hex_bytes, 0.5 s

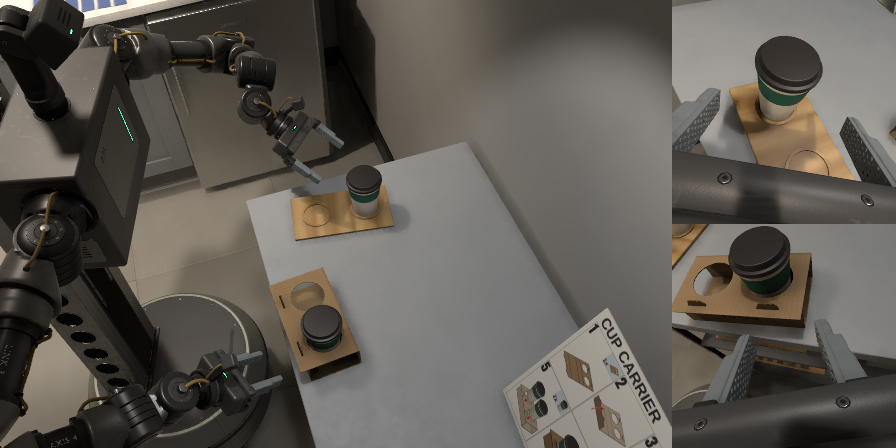R -211 1152 549, 64 58 51, 62 0 -78, 55. L -97 1140 1067, 77 53 -36, -42 0 -91, 110. Camera 2081, -5 79 61, 100 7 0

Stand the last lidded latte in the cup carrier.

7FF8007FF80080080080481A807B548108058061E4
